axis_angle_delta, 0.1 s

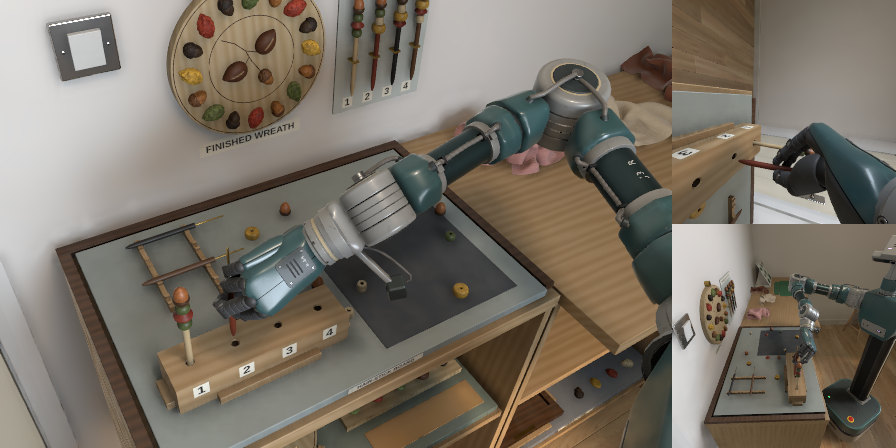R 578 -1 157, 75 3 -66, -2 100 3, 3, tips 15 37 125, 24 55 127, 6 55 126, -10 43 56, -22 42 51. Base. Camera 224 427 785, 33 -66 -67, -87 -49 5

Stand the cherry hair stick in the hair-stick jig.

position: -0.1 0.0 -1.1; rotation: 0.64 0.76 -0.01 2.0; gripper: 0.0; thumb: 0.3 1.1 -0.3; index: -0.2 -0.8 -0.3; middle: 0.0 -0.2 -0.1; ring: 0.0 0.0 0.0; little: 0.0 0.0 0.0
base: 0.0 0.0 0.0
